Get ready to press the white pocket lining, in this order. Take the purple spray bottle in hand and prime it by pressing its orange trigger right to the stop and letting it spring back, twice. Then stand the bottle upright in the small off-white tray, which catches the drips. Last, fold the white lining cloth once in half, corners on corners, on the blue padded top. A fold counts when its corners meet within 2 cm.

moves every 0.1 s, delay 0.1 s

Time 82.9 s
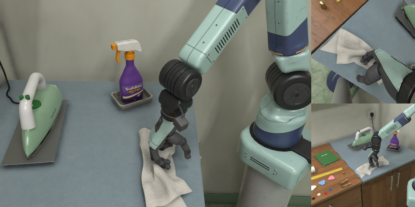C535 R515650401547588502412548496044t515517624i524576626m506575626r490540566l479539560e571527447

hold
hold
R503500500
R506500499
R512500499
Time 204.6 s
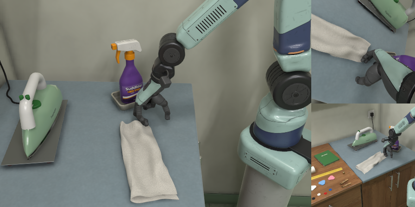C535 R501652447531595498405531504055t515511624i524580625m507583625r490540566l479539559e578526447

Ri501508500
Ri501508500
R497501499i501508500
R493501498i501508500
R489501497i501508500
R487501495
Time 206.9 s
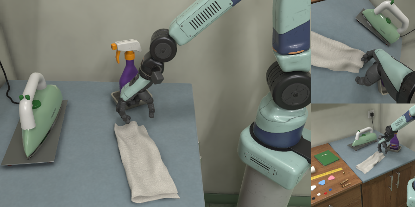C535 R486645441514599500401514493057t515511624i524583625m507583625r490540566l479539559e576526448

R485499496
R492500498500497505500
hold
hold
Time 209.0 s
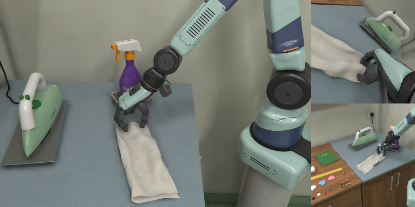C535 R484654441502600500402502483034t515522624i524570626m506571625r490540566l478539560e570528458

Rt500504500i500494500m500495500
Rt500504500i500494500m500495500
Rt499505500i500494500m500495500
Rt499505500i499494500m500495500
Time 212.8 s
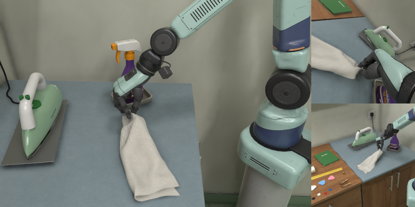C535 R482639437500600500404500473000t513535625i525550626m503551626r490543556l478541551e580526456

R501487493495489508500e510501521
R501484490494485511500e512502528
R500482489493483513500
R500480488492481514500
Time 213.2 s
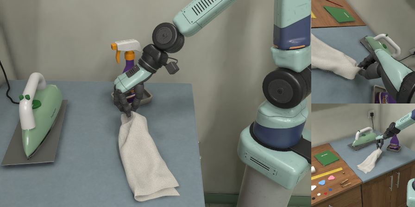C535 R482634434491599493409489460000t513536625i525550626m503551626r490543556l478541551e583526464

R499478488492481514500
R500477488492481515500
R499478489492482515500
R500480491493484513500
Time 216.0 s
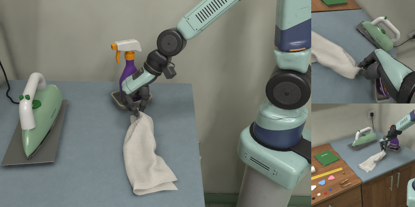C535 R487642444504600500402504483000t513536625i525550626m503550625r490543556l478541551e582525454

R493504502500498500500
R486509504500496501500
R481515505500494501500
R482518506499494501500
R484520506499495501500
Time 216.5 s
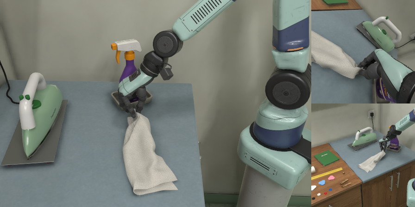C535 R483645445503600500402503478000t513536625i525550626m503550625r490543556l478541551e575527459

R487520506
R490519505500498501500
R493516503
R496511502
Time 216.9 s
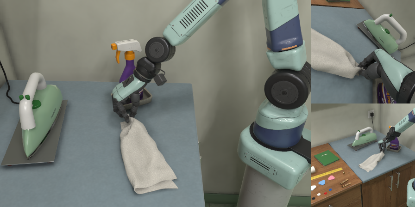C535 R479651447502600500403502475000t513536625i525549625m503550625r490543556l478541551e568530465

R498507501
hold
hold
hold
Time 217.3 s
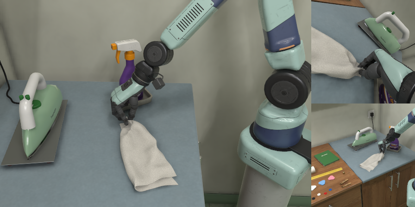C535 R478653447502600500403502474000t513536625i525548625m503551626r490543556l478541551e567531466

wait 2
Rt504521492i497493497m502492495r500500501l500500501
Rt503502498i500510502m503507500r500499502l501498502
R500501500t502480500i502527502m503528501r500498506l501498505
Rt502472499i500536500m502532500r500498509l501498508
Rt501470499i498529498m501526499
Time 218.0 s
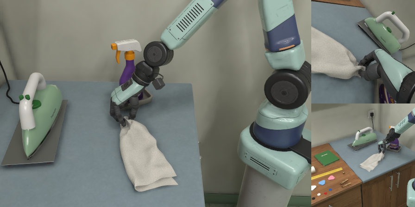C535 R478653447502600500403502474034t515523625i526570627m506573627r490540561l479539555e567531466

Rt500485499m501513499
Ri499505499r500500502
Ri500501500m500502500
hold
hold
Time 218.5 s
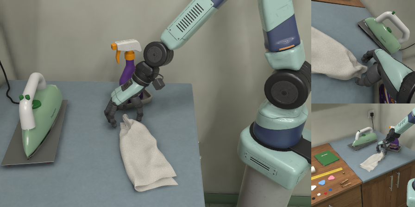C535 R478653447502600500403502474063t515507624i524586625m506586625r490540566l479539559e567531466

hold
R500501500
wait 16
R501500500t500489500i500511500m500512500
R503499501t500488500m500513500
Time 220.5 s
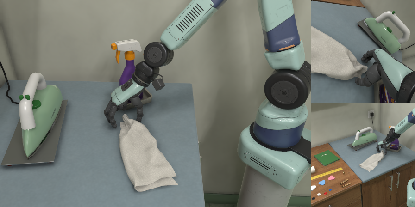C535 R478654447502600500403502474067t515506624i524588625m506588625r490540566l479539559e566531466

R504497501i500511500
R504494501
R503487500
R501481500500499500500
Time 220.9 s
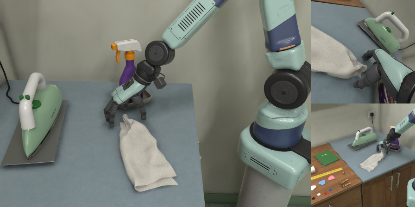C535 R479652447502600500403502474088t515496624i524599625m506598625r490540566l479539559e568531466

R497479498498496504500
R492482497497492508500
R489488496495489512500
R487494495494488515500
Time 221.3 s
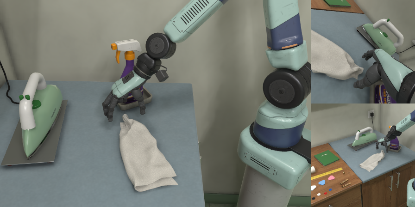C535 R478646447497600498405497469088t515495624i524599625m506598625r490540566l479539559e572530468

R488501496495490514500
R490507497496492512500
R494508498
hold
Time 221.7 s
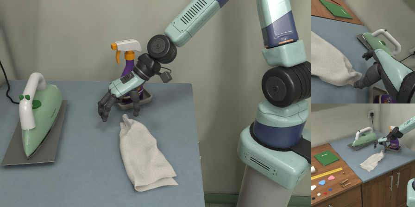C535 R473647445483598492411481459088t515495624i524599625m506598625r490540566l479539559e572540492

R499502499
hold
hold
R499501500
R495506501
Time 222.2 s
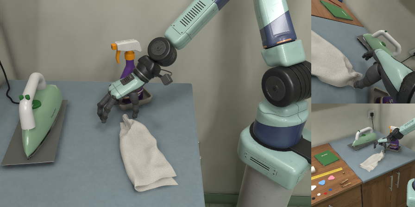C535 R473648445482598491411480459088t515495624i524599625m506598625r490540566l479539559e571541494

R492511502
R492514501
R495513501
R498510500
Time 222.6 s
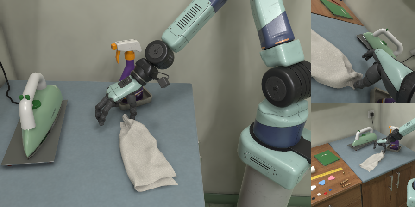C535 R471652445482598491411480459088t515495624i524599625m506598625r490540566l479539559e567544496

hold
hold
R501502501
R506501503499500501500
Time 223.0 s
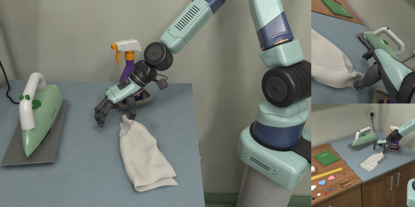C535 R471652445483598492411481459089t515495624i524599625m506598625r490540566l479539559e567543495

R511501505
R517501508
R522501509t500497500
R525501510
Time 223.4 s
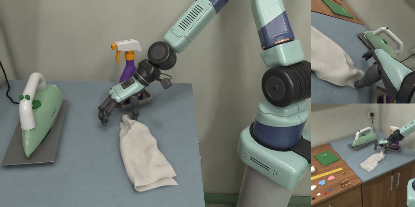C535 R475652447482598491411480459087t515497624i524599625m506598625r490540566l479539559e571544498

R527501510
R527501509
R525501507t501498500
R518501505t501497500
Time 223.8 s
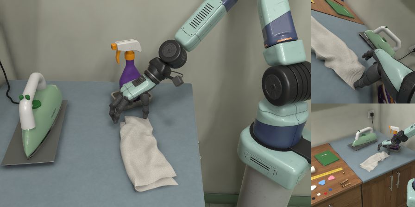C535 R482652450482598491411480459087t515496625i524599625m506598625r490540566l479539559e577544501

hold
hold
Rt500497499
hold
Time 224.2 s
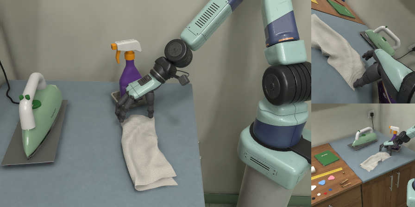C535 R486652451482598491411480459088t515495625i524599625m506598625r490540566l479539559e582544503

Rt500497498
R500495500t500508499i500488500m500488500
R500486500t500511500
R502475496500502499500t500513500i500489500m500488500
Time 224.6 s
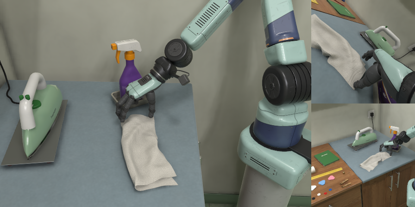C535 R486652451482598491411480459079t515498624i524593626m506593625r490540566l479539559e582544503

R507468489500505497500t500503500i500501500m500499500
R513470477500509495500t500509500i500497500m500496500r500500498l500500499
R519481466499514492500t500502500i500499500m500499500r499500500l500500501
R521492463499516490500t500510500i500494500m500494499r500500499l500500499
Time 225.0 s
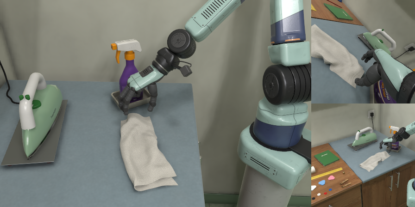C535 R489642445486599492407484466061t515510624i524586625m506585625r490540565l479539559e589532484

R518498467500515491500t500501500i500497500m500498500r500500501l500500501
R515500474500512493500t500506500i500497500m500497500r500500499l500500499
R512500478500510494500t500498500m500501501r500500501l500500501
R512500480500509495500
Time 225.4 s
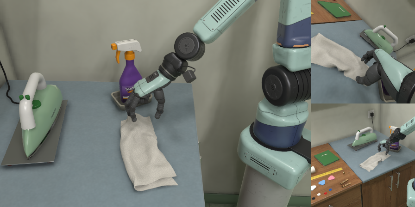C535 R495641436494600493402493481053t515514624i524583626m506582625r490540565l478539559e591525460

R511500481500509495500m500501500
R510499482500508496500t500498500
R509499483499508496500
R509499483499507496500
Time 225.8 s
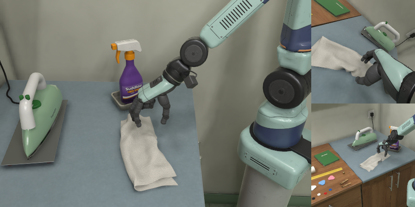C535 R498642430498600494401497489057t515511624i524582626m506583625r490540566l478539560e593524450

R509500484499507496500
R511500482500508495500
R514500476500511494500
R517500470500515492500
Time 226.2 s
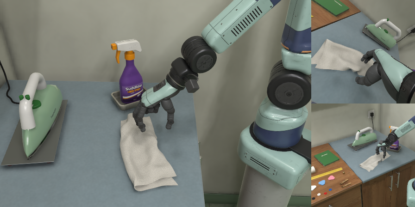C535 R503641424503600493400503499057t515511624i524582626m506583625r490540566l478539560e596523446

R520500464500518491500
R522500460500520490500
R524500457500521489500
R526500456499521488500
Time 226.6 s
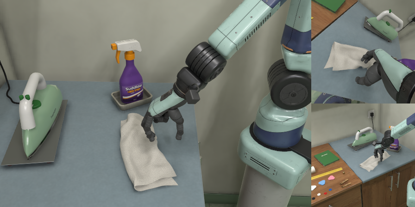C535 R510642411512599491403514519057t515511624i524582626m506583625r490540566l478539560e595523446

R526500455499521488500
R526502455499521488500
R524509459500519489500
R520518466500516491500
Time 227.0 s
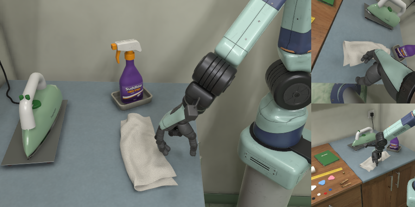C535 R519642397522597486412526541057t515511624i524582626m506583625r490540566l478539560e587524446

R513523478500510493500
R507524488
R503518495499502498500
hold
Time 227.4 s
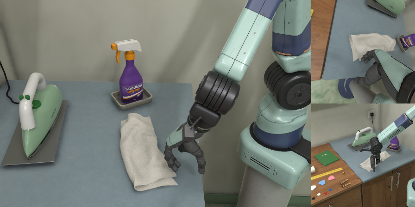C535 R522649391527595484418531548057t515511624i524582626m506583625r490540566l478539560e575526444

hold
hold
hold
R500502501
R500506500
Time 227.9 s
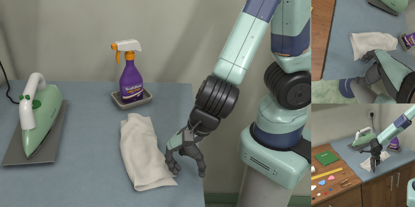C535 R522650391527595484418531548057t515511624i524582626m506583625r490540566l478539560e575526443

R501509500
hold
R501505500
Ri500501500
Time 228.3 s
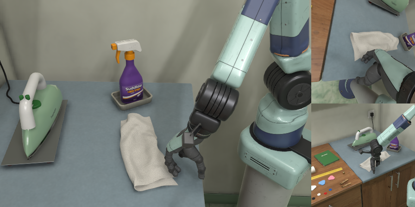C535 R522652391526595484418531548057t515511624i524582625m506583625r490540566l478539560e573527443

R502502499
R504501495i500502500
R505501492
R506502488
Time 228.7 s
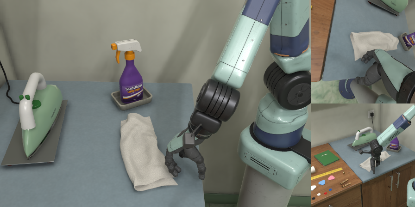C535 R523652391526595484418531549057t515511624i523583625m506583625r490540566l478539560e573527443

R507502486
R507501485
R506501486
hold
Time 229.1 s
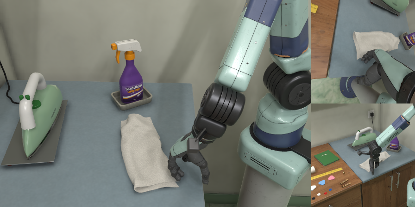C535 R525652386526595484418531549058t515511624i523584625m506583625r490540566l478539560e572527441

Ri501499501
hold
hold
R501496499500500500500i501499500
R500492500i501499500
